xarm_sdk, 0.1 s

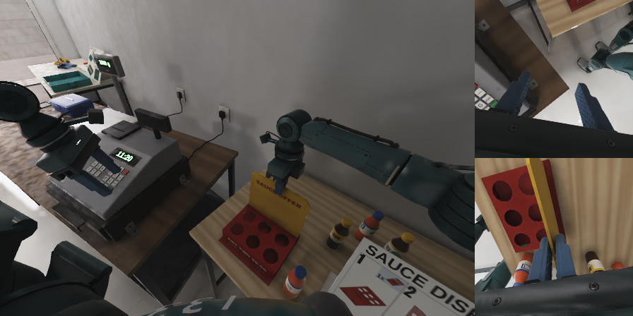R 495 60 204, -3 0 -100, 95 -31 -3, 7. L 276 429 306, 20 -28 -94, -84 -54 -2, 61. Base. Camera 108 33 627, 71 30 -64, 39 -92 0
right.set_servo_cartesian([494.8, 59.6, 204.1, -178.3, 0.6, 71.7])
right.set_gripper_position(56)
left.set_servo_cartesian([276.0, 428.9, 305.9, -179.1, -19.9, -57.4])
left.set_gripper_position(472)
base.move(0.0, 0.0, 0.0)

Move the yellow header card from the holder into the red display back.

right.set_servo_cartesian([494.9, 59.5, 204.1, -178.3, 0.6, 71.7])
right.set_gripper_position(311)
left.set_servo_cartesian([276.0, 428.9, 305.8, -179.1, -19.9, -57.4])
